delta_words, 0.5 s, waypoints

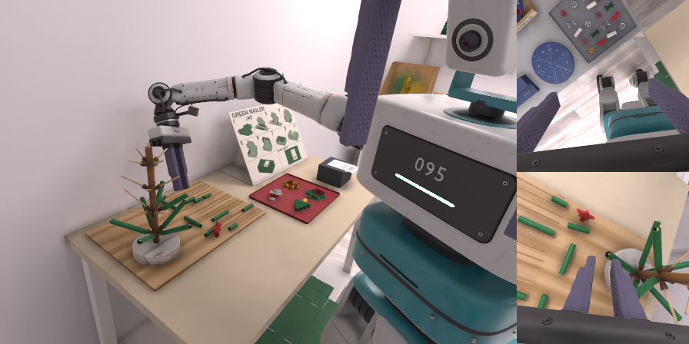R -185 427 761, 27 87 -40, -38 -29 -88, 22. L 121 79 196, 0 100 0, -42 0 91, 128. Base. Camera 581, 3 43 90, 100 -8 0

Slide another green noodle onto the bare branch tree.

R right 6 down 94 away 40 tipaway 12 cw 12 tipright 13 L right 0 B500500500
